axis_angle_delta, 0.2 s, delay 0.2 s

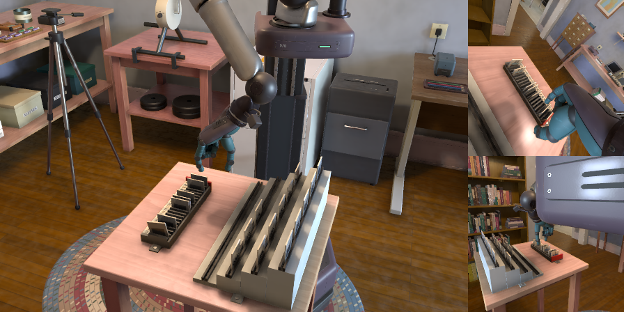R 442 -213 117, 0 0 -100, 11 -99 0, 35, tips 15 13 124, 15 80 126, 6 45 70, -10 41 61, -22 40 56. Base. Camera 1408 -150 720, -86 -1 -51, -2 100 2

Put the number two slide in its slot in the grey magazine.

position: 7.8 7.0 0.7; rotation: 0.00 -0.01 1.00 40.2; gripper: 3.3; thumb: 0.0 0.1 0.0; index: 0.0 0.0 0.0; middle: 0.0 -0.1 0.4; ring: 0.0 0.0 0.3; little: 0.0 0.0 0.2
